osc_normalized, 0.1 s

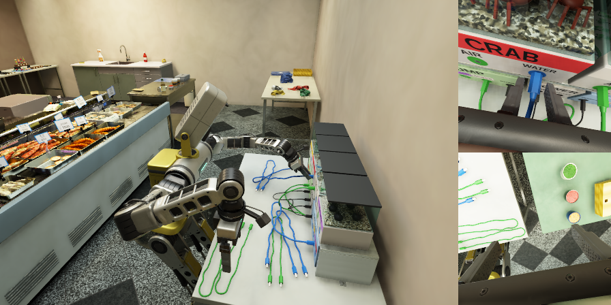R 350 -460 362, 0 0 -100, 0 -100 0, 110. L 582 281 178, 67 2 -74, 2 -100 -1, 32. Base. Camera 475 -956 911, -22 87 -45, 97 24 -2

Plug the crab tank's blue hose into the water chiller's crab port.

[0.000, 0.000, 0.000, 0.000, 0.000, 0.000, -1.00, -0.020, 0.000, 0.004, 0.000, 0.000, 0.000, 0.41, 0.000, 0.000, 0.000]
